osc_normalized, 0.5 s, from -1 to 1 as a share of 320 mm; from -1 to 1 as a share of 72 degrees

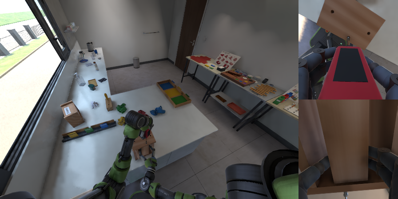R 434 -9 1002, 96 28 0, -28 96 0, 53, tips 0 -34 144, 12 36 146, -12 36 146. L 444 -23 1214, -2 1 -100, 63 -78 -2, 35, tips 0 27 144, 12 -26 146, -12 -25 146. Base. Head -6 43. Camera 114 -9 1838, 72 -7 -69, -10 -99 0

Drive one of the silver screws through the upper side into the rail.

[0.001, 0.000, 0.000, -0.001, -0.006, 0.012, 0.39, 0.000, 0.000, 0.000, 0.000, 0.000, 0.000, 0.000, 0.000, 0.000, -0.002, 0.000, -0.008, 0.000, 0.000, 0.000, 0.68, 0.000, 0.000, 0.000, 0.000, 0.000, 0.000, 0.000, 0.000, 0.000, 0.000, 0.000, 0.000, 0.000, 0.000]
